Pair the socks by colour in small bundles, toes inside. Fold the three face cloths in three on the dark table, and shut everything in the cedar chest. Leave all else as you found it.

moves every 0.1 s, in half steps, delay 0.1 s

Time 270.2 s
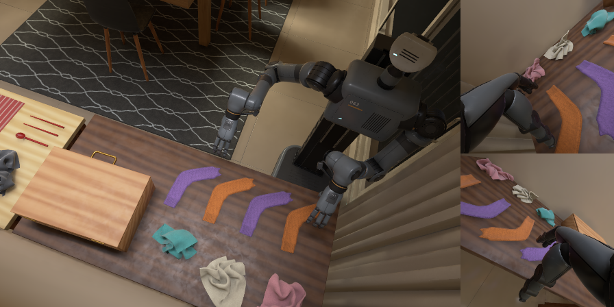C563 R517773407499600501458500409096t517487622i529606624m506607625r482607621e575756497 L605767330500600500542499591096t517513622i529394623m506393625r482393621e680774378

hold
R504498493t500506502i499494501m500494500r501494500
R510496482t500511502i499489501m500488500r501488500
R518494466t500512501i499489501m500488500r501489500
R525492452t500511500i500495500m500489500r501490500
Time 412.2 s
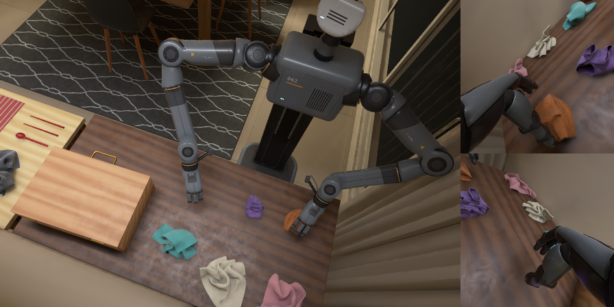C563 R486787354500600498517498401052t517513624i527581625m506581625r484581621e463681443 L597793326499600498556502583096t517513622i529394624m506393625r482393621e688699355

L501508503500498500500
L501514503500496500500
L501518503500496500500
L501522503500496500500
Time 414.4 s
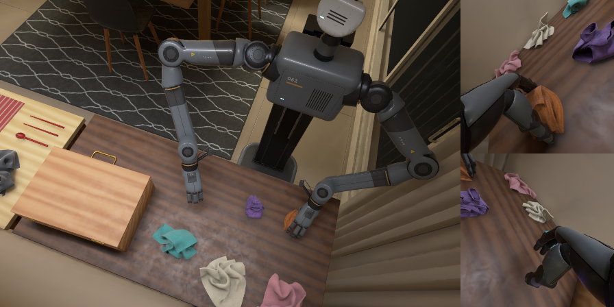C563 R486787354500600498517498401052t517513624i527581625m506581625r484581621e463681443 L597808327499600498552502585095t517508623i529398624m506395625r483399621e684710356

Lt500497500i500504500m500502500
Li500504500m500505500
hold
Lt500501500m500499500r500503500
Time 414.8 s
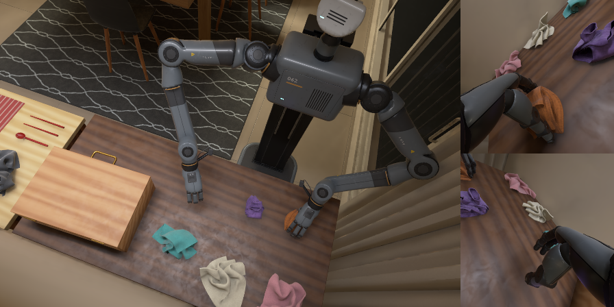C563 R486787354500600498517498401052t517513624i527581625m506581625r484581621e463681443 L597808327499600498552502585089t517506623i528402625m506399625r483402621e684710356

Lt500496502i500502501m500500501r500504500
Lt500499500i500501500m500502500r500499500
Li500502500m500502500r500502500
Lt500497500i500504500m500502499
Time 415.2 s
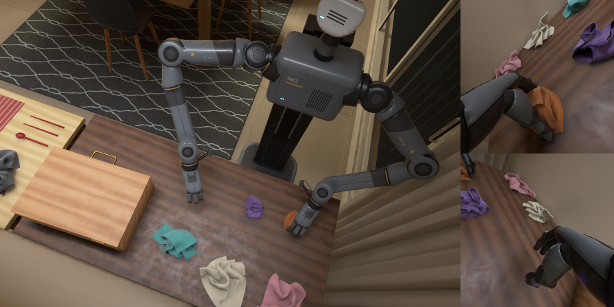C563 R486787354500600498517498401052t517513624i527581625m506581625r484581621e463681443 L597808327499600498552502585085t517503625i528403625m506400625r483403621e684710356

Lt500495502i500505501m500503500r500505500
Lt500494501i500505500m500504500r500504500
Li500504500
hold
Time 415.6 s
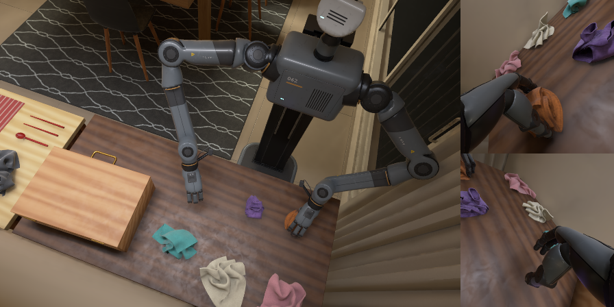C563 R486787354500600498517498401052t517513624i527581625m506581625r484581621e463681443 L597808327499600498552502585076t517499625i528409625m506404625r483408621e684710356

Lt500498500i500502500m500502500r500502500
Lm500502500r500503500
Lt500498500i500502500m500502500
Lt500498500i500502500m500502500
Lr500501500
Lt500498500i500502500m500502500r500501500
Lr500502500
Li500502500
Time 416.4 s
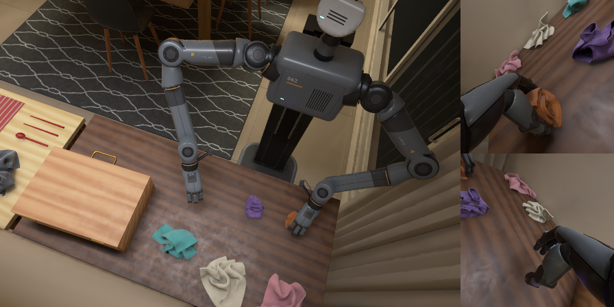C563 R486787354500600498517498401052t517513624i527581625m506581625r484581621e463681443 L597808327499600498552502585068t517494625i527412625m506408625r484412621e684710356

Lt500498500m500501500r500502500
hold
Li500501500m500502500
Lr500501500
Lt499499499i500502500
Lr500501500
Lt500498500i500502500m500502500r500502500
Lt500496500i500504500m500504500r500504500
hold
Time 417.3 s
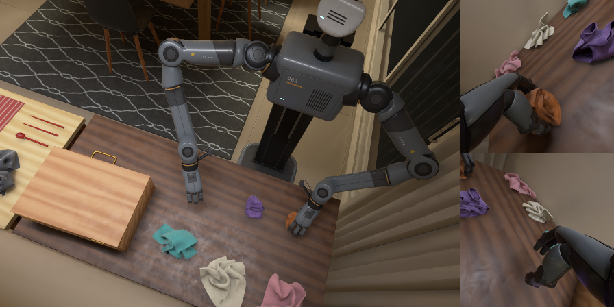C563 R486787354500600498517498401052t517513624i527581625m506581625r484581621e463681443 L597808327499600498552502585060t517491625i527416625m506412625r484416621e684710356

Lt500497499r500503500
Lt500496499i500504499m500503499r500504500
Lt500496499i500504499m500504499r500504500
Lt500495500i500505500m500506500r500505500
Lt500495500i500505500m500506500r500505500
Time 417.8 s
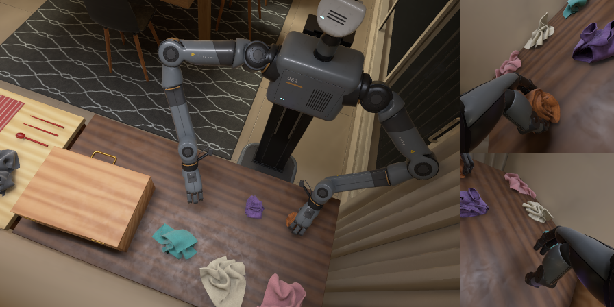C563 R486787354500600498517498401052t517513624i527581625m506581625r484581621e463681443 L597808327499600498552502585050t517485624i526422624m506417624r485422621e684710356

Lt500495500i500505500m500505500r500505500
Li500504500m500504500r500505500
Li500503500m500503500r500505500
Lm500503500r500504500
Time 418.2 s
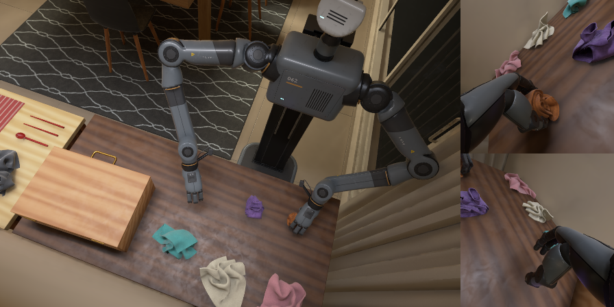C563 R486787354500600498517498401052t517513624i527581625m506581625r484581621e463681443 L597808327499600498552502585039t517481624i526427625m506423624r485428621e684710356

Li500502500m500503500r500504500
hold
Lr500502500
Li500501500m500501500r500502500
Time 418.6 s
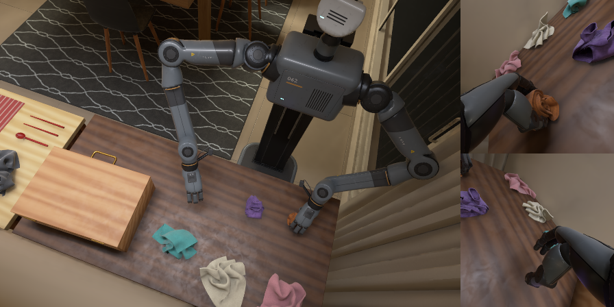C563 R486787354500600498517498401052t517513624i527581625m506581625r484581621e463681443 L597808327499600498552502585036t517480624i526429625m506427624r486433621e684710356

Lm500501500
hold
Li500499500r500498500
Li500498500m500499500r499494500
Lt499500500i500497500r499493500
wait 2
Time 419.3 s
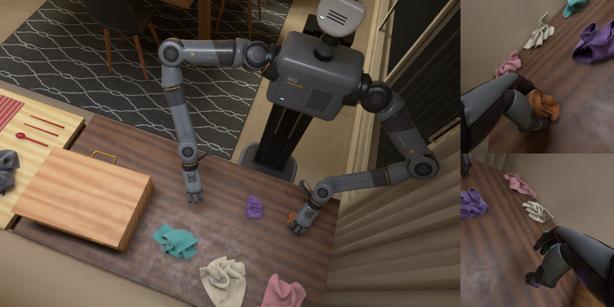C563 R486787354500600498517498401052t517513624i527581625m506581625r484581621e463681443 L597808327499600498552502585038t517480624i526427625m506426624r485427621e684710356

Lr500499500
hold
hold
L500490500
L500480500e503482495
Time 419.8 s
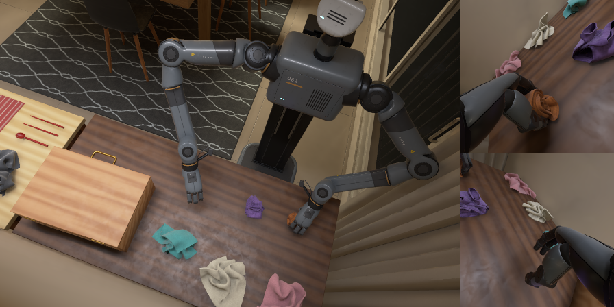C563 R486787354500600498517498401052t517513624i527581625m506581625r484581621e463681443 L597808327499600498552502585038t517481624i526426625m506426624r485426621e684710356

L500466500e507472493
L500456500
L499448502
L497442501
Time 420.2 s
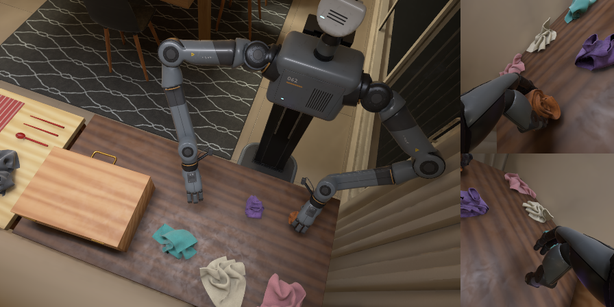C563 R486787354500600498517498401052t517513624i527581625m506581625r484581621e463681443 L597800327499600498552502586038t516481624i526426625m506426624r485426621e686705355

L495446504
L492452504
L492466504
L493478503
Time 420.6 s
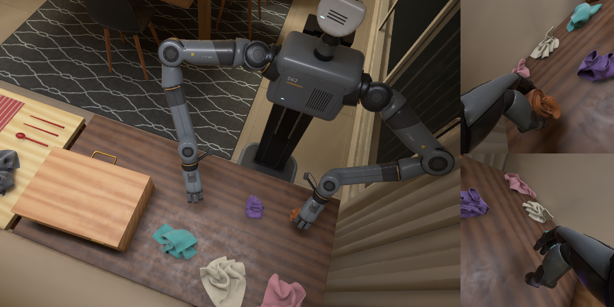C563 R486787354500600498517498401052t517513624i527581625m506581625r484581621e463681443 L595788328499600498552502585038t516481624i526426625m506426624r485426621e688698355

L497488501
L500496500
hold
hold
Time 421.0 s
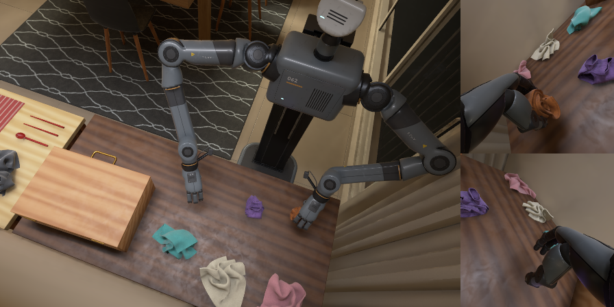C563 R486787354500600498517498401052t517513624i527581625m506581625r484581621e463681443 L595786328499600498552502586038t516481624i526426625m506426624r485426621e688698355

hold
hold
hold
R501490503500504500500t500505500i500496500m500496500r500496500 L492490494e494490491
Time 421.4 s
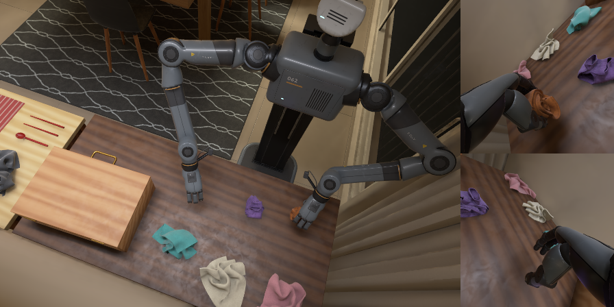C563 R486787354500600498517498401052t517513624i527581625m506581625r484581621e463681443 L595786328499600498552502585038t516481624i526426625m506426624r485426621e688698355

R498476506499510502500t500510500i499490500m500490500r501490500 L482476488
R495460511497518501500t500512500i499488500m500488500r501488500 L470458480
R492448516498522499500t500504500i500498500m500499500r500495500 L460446473
R490438518498526499500t501514497i499493499m500497499r500496500 L455438467
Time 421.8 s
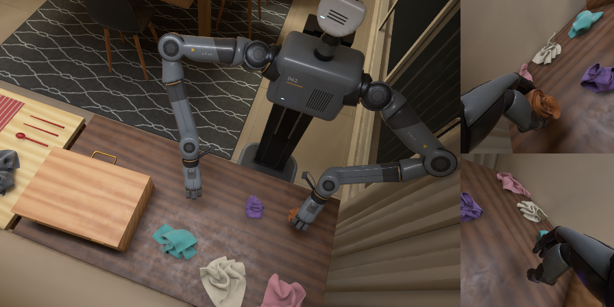C563 R485778356500600497505497400032t517523624i526571625m506571625r485570621e463675448 L589778323499600498552502586038t516481624i526426625m506426624r485426621e685694351

R490434518497530501500t500502500i500497500m500497500 L451434465
R492438516497528501500t500505499i500496499m500497499 L453436466
R493446514497524501500t501514496i499491498m500494499 L460444470e471474475
R497460512498518499500t500500501i500499500m500499500 L471458478
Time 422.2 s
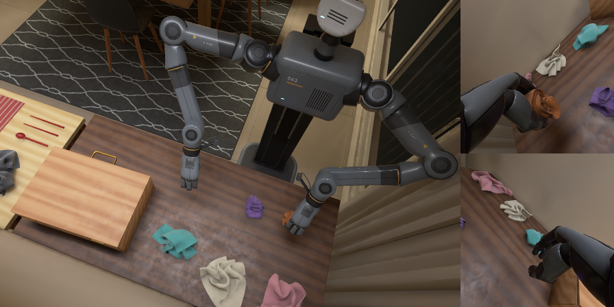C563 R483766359499600495487495401023t517529623i525567624m506569624r486568621e465669455 L580767317499600499552502585038t516481624i526426625m506426624r485426621e680691347

R497474508500512500500t501506499i500496500m500498500 L480472487
R498486503t499490502i500506501m500501501 L490486493
hold
hold
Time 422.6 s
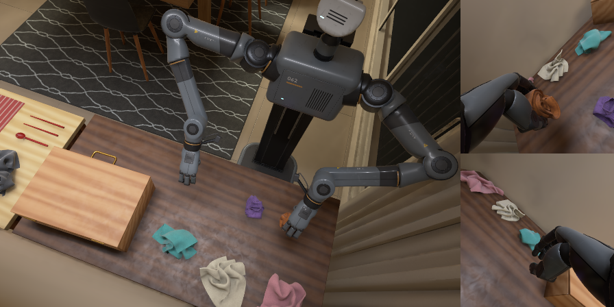C563 R482761360499600495479495402022t517529623i525567624m506568624r486568621e466666459 L576761314499600499552502586038t516481624i526426625m506426624r485426621e677688344

hold
hold
B500500498
B500500493
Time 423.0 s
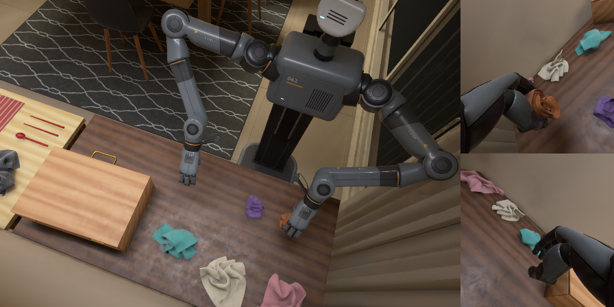C563 R482762360499600495480495402026t516526623i525568624m506568625r486568621e466666459 L576761314499600498552502585038t516481624i526426625m506426624r485426621e677688344

B500500485
B500500477
L497498501 B500500470
B500500464
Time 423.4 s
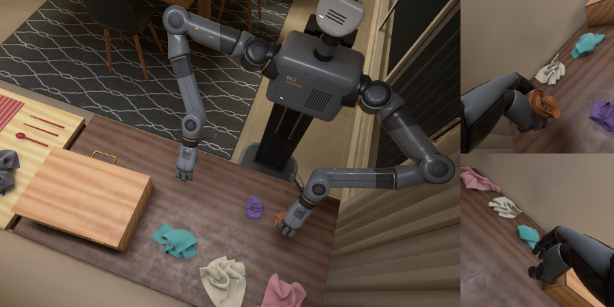C563 R478762366498600495475495403026t516526623i525568624m506568625r486568621e467666464 L570762315499600499556502583038t516481624i526426625m506426624r485426621e673688341

R499500502 B500500458
R501500503 B500500452
R501500503500502500500 B500500446
L499500502 B500500441
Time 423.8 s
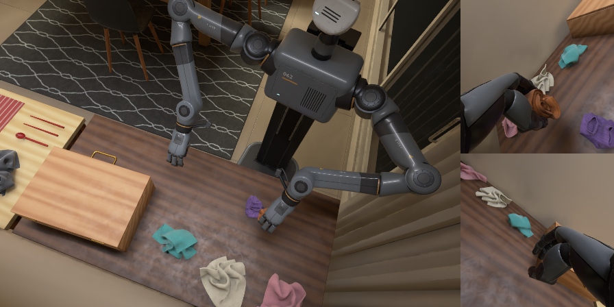C563 R468762385498600495460495409026t516526623i525568624m506568625r486568621e472666485 L550761320499600499568502573038t516481624i526426625m506426624r485426621e655688329

B500500436
R499500502 B500500432
B500500427
B500500423
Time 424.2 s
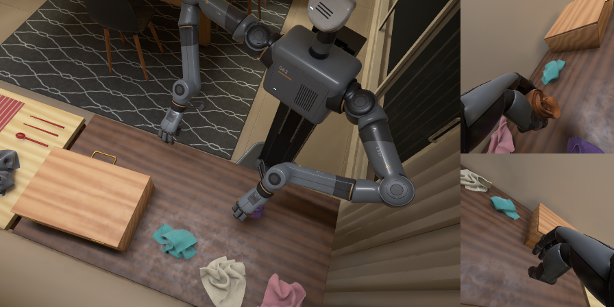C563 R458762412497600496442495419026t516526623i525568624m506568625r486568621e482666509 L526761332499600499581502558038t516481624i526426625m506426624r485426621e630688320

B500500420
L499498502 B500500418
B500500417
B500500415
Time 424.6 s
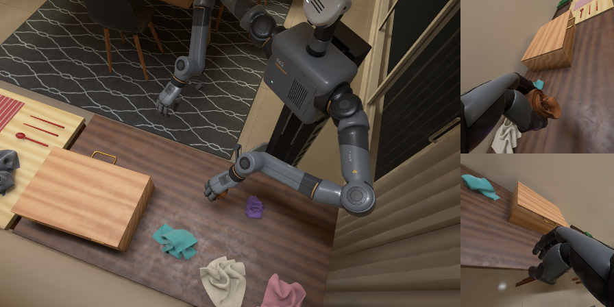C563 R454762442496600497426495433026t516526623i525568624m506568625r486568621e496666528 L503761349498600499592502540038t516481624i526426625m506426624r485426621e607688315

B500500415
B500500415
B500500415
B500500416
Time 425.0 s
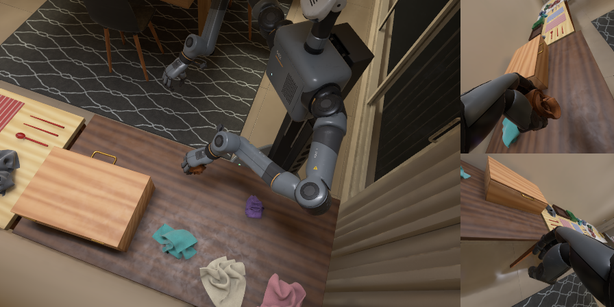C563 R459762482495600498410495457026t516526623i525568624m506568625r486568621e527666555 L480761379498600500599502512038t516481624i526426625m506426624r485426621e565688318

B500500418
B500500422
B500500425
L501500498 B500500428
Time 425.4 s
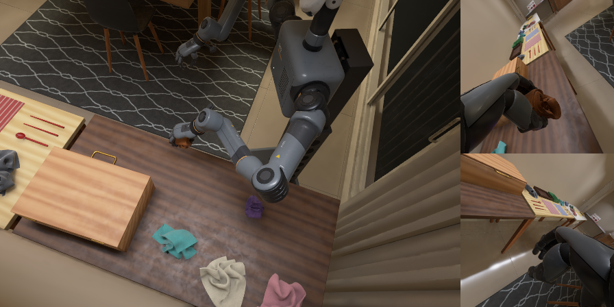C563 R471762513495600499402495479026t516526623i525568624m506568625r486568621e555666568 L468761408498600500599502488038t516481624i526426625m506426624r485426621e536688329

B500500433
B500500438
B500500443
L501500498 B500500448
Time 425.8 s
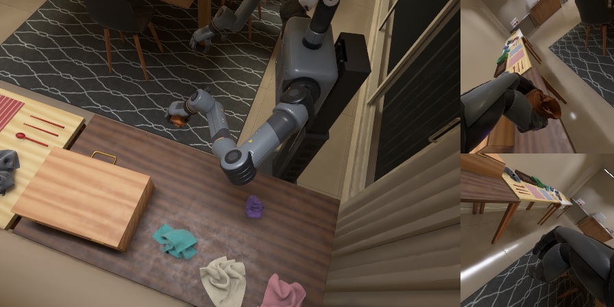C563 R487762535495600500400495498026t516526623i525568624m506568625r486568621e579666573 L463761433498600501595502469038t516481624i526426625m506426624r485426621e515688342

B500500454
R499500497 B500500461
B500500467
L499500497 B500500474
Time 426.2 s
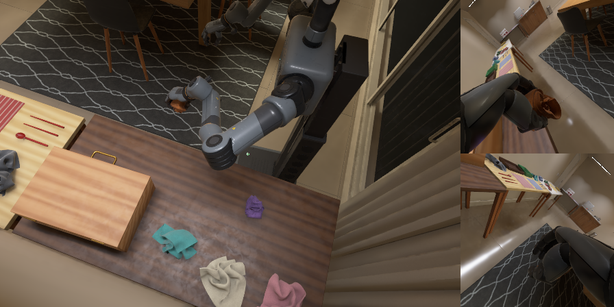C563 R499762548495600501401495511026t516526623i525568624m506568625r486568621e595666574 L463761450498600501591502458038t516481624i526426625m506426624r485426621e503688353

B500500481
R498498499 B500500488
L499500497
R498500499500498500500 B501500499
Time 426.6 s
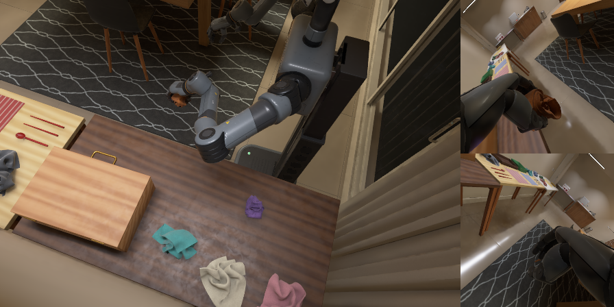C563 R503762552495600501401495515026t516526623i525568624m506568625r486568621e600666574 L463761455498600501589502454038t516481624i526426625m506426624r485426621e499688356

B502500501
B504500501
R500500500 B506500501
B507500500
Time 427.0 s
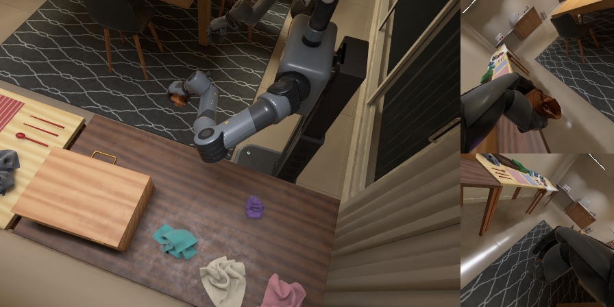C563 R501762552495600501401495514026t516526623i525568624m506568625r486568621e598666575 L461761455498600501589502454038t516481624i526426625m506426624r485426621e498688357

B508500500
B509500500
B509500500
B510500500
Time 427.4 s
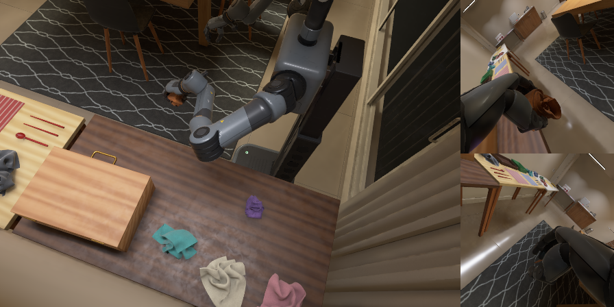C563 R497762553495600501401495514026t516526623i525568624m506568625r486568621e595666576 L458761456498600501589502454038t516481624i526426625m506426624r485426621e494688358

B510500500
B510500500
B510500500
B509500500
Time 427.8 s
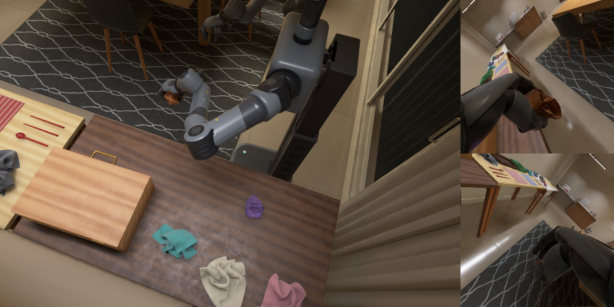C563 R493762554495600501401495514026t516526623i525568624m506568625r486568621e591666577 L453761457498600501589502454038t516481624i526426625m506426624r485426621e490688359

B508500500
B507500500
B506500500
B504500500
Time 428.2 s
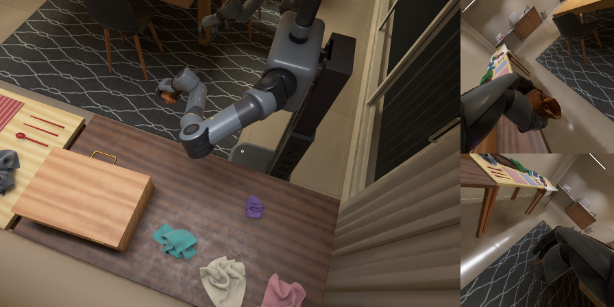C563 R490762555495600501401495514026t516526623i525568624m506568625r486568621e588666578 L451762458498600501589502454038t516481624i526426625m506426624r485426621e488688360

B503500500
hold
hold
B502500500
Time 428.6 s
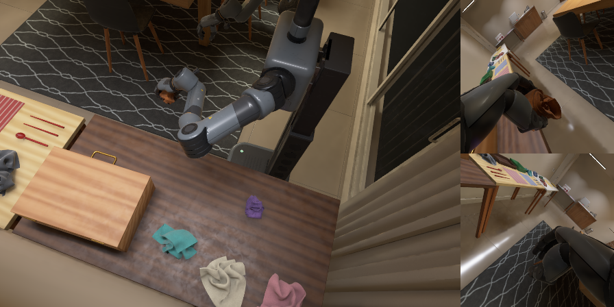C563 R489762555495600501401495514026t516526623i525568624m506568625r486568621e587666578 L450762458498600501589502454038t516481624i526426625m506426624r485426621e486688360

B504500500
B505500500
B506500500
B508500500
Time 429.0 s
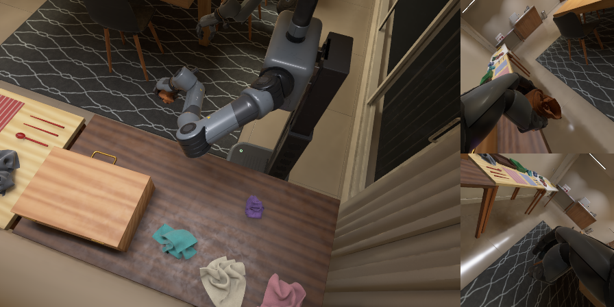C563 R487762556495600501401495514026t516526623i525568624m506568625r486568621e585666579 L448762459498600501589502454038t516481624i526426625m506426624r485426621e484688361

B509500500
B509500500
B510500500
B511500500
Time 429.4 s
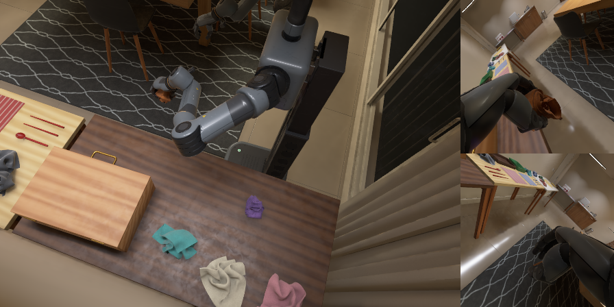C563 R484762557495600501401495514026t516526623i525568624m506568625r486568621e582666579 L444761460498600501589502454038t516481624i526426625m506426624r485426621e482688361

B510500500
B510500500
B510500500
B509500499
